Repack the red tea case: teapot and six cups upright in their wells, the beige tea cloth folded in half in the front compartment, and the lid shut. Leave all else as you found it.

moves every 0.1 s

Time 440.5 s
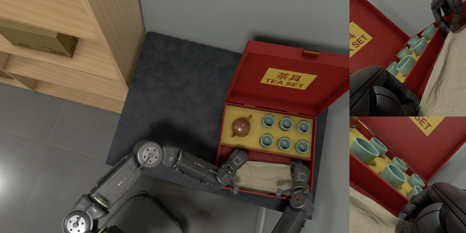C577 R629816267510594532527466590000t515538602i520548605m504545604r492536547l482535543e570772177 L576816276525594522429533438000t513459601i523459605m504461603r492463547l482465543e480756274

hold
hold
hold
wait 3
Rt500508496i498491497m500497498 L499487500t501494498i496506498m501502499
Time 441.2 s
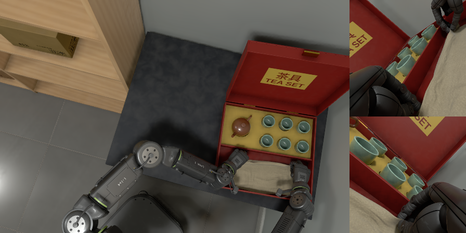C577 R630816267510594532528466590000t515538602i520548605m504545604r492536547l482535543e570772177 L576816277525594522429533438000t513458601i521462604m504461603r492463547l482465543e480756275

R497497499t499495501i499503500m501507501r500500502l500500501 L498474500t500508503i500494502m501491503r500501501l501501502
R497496499t498474504i500520502m501524503r500499503l501499504 L496457503498498497500t499530505i502475504m501471504r500502505l501503503
Rt498463503i501530500m501531502r500499505l500499504 L493447507495496493500t500541503i500463501m501467503l501502506e487475512
R498496499t499468501i500526499m500526500r500499504l500498505 L488442516492494489500i500465500m501468501e478475518
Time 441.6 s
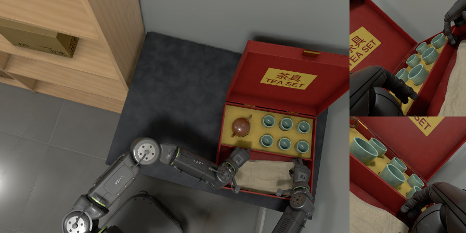C577 R630815267510594532528466590045t513512606i521570607m506569606r492535551l482534547e571772177 L575804277528594520432534435040t513487606i522435608m505433607r492465551l482467547e478751277

R498494499 L483444524490493485500t500520499i498481498r500500502l500500503e468479523
R497487497t500491498m500508499r500500502l501499502 L479450531488491482500i499491498m500492499r500500502e462486525
R496477495t500495499i499506499m500506500l501500501 L477457536487491481500i499497499l500500501
R495467492501499500500t500498500i500506499r500500502 L477464538487490481500r500500502
